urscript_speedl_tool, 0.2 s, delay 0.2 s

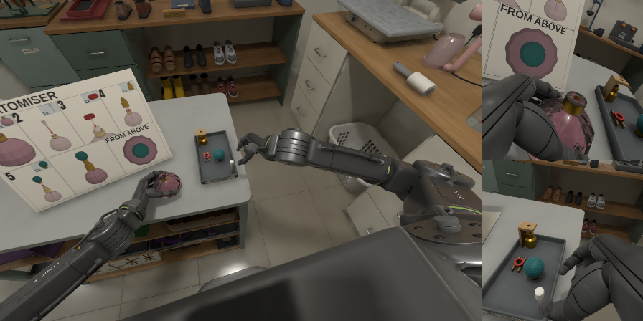R -4 464 346, -56 83 -5, -9 0 100, 24, tips 13 14 105, 13 63 105, 5 36 62, -9 33 55, -18 33 50. L -222 521 284, 69 47 55, 62 0 -78, 67, tips 12 1 105, 17 -76 105, 3 -81 105, -11 -79 102, -23 -76 91. Base. Camera 568, 0 82 57, 100 0 0

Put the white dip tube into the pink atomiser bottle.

speedl(in_tool([0.001, 0.000, 0.011, 0.00, 0.00, 0.00]), a=5) # right
rq_move(215) # right
set_thumb([0.003, 0.063, -0.008]) # right
set_index([0.003, -0.048, -0.009]) # right
set_middle([0.000, 0.000, 0.000]) # right
set_ring([0.000, 0.000, 0.000]) # right
set_little([0.000, 0.000, 0.000]) # right
speedl(in_tool([-0.002, 0.000, 0.001, 0.00, 0.00, 0.00]), a=5) # left
rq_move(89) # left
set_thumb([0.000, 0.000, 0.000]) # left
set_index([0.000, 0.000, 0.000]) # left
set_middle([0.000, 0.000, 0.000]) # left
set_ring([0.000, 0.000, 0.000]) # left
set_little([0.000, 0.000, 0.000]) # left
set_base([0.000, 0.000, 0.00])
